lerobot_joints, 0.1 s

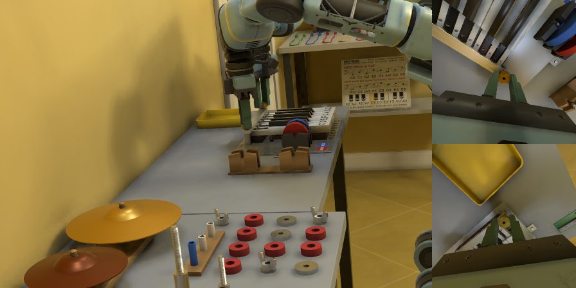R joints 135 31 -104 95 -80 82 -90, 544 -143 57, 1 0 -100, -47 -88 0, 25. L joints 149 15 -123 90 -63 67 84, 542 74 57, 0 0 -100, -39 92 0, 23. Torso joints 316. Base. Camera 146 1732 468, 27 -93 -26, -96 -25 -11
{"right_j1.pos": 135.3, "right_j2.pos": 31.1, "right_j3.pos": -103.5, "right_j4.pos": 95.1, "right_j5.pos": -80.5, "right_j6.pos": 81.9, "right_j7.pos": -89.7, "right_grip.pos": 22, "left_j1.pos": 148.6, "left_j2.pos": 15.2, "left_j3.pos": -122.7, "left_j4.pos": 89.7, "left_j5.pos": -63.0, "left_j6.pos": 67.1, "left_j7.pos": 84.4, "left_grip.pos": 21, "t1.pos": 316.0, "forward.pos": 0.0, "left.pos": 0.0, "turn_left.pos": 0.0}

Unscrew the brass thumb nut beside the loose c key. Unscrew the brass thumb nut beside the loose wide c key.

{"right_j1.pos": 134.4, "right_j2.pos": 31.1, "right_j3.pos": -102.2, "right_j4.pos": 95.1, "right_j5.pos": -81.3, "right_j6.pos": 83.1, "right_j7.pos": -118.4, "right_grip.pos": 13, "left_j1.pos": 151.6, "left_j2.pos": 13.2, "left_j3.pos": -127.1, "left_j4.pos": 89.7, "left_j5.pos": -59.1, "left_j6.pos": 63.9, "left_j7.pos": 111.6, "left_grip.pos": 14, "t1.pos": 316.0, "forward.pos": 0.0, "left.pos": 0.0, "turn_left.pos": 0.0}
